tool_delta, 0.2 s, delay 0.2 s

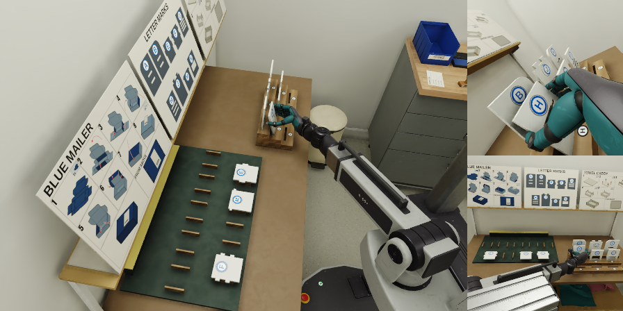R 193 1006 1130, -95 23 22, 20 -8 98, 84, tips 15 0 122, 21 99 120, 4 98 123, -13 98 120, -28 95 102. Base. Camera 1139, 2 75 67, 100 -3 0

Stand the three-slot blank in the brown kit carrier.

R499501501504501505485t500515501i500497501m500493500r500496500l500501499 B500500500
